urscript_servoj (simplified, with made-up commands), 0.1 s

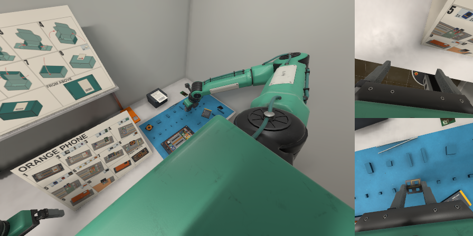R joints 69 83 -101 114 61 -51 46, 468 -476 61, 26 -2 -96, -7 -100 0, 37. L joints 21 71 -35 137 69 -94 56, 365 332 154, 0 0 -100, 2 -100 0, 110. Torso joints 709. Base. Head -42 53. Camera 108 -50 689, 44 -40 -80, -67 -75 0
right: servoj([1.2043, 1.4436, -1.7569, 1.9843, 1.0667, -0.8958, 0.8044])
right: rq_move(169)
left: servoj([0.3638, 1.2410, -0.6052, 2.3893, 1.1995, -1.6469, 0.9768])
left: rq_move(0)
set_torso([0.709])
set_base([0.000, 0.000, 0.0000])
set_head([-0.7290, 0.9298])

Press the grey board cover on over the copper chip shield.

right: servoj([1.1566, 1.4625, -1.7644, 2.1449, 0.9266, -0.9353, 0.9755])
right: rq_move(254)
set_base([0.000, 0.000, -0.0001])
